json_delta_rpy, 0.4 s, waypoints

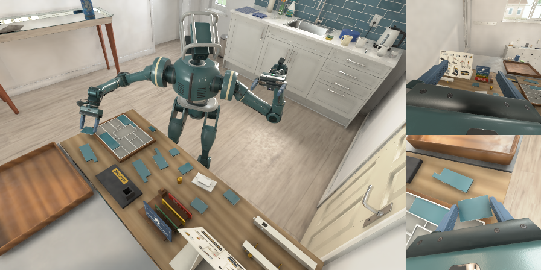R 443 -515 63, 67 0 -74, 1 -100 0, 72. L 323 380 455, 95 -32 -7, -32 -93 -18, 110. Base. Camera 1170 239 936, -71 -9 -70, -22 97 9

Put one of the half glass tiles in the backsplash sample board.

{"right": {"position": {"x": -33.9, "y": 24.1, "z": -3.8}, "rotation": {"roll": 0.3, "pitch": -0.1, "yaw": -25.9}, "grip": 0.58}, "left": {"position": {"x": 0.0, "y": 0.0, "z": 0.1}}, "base": {"forward": 0.1, "left": 0.2, "turn_left": 0.0}}
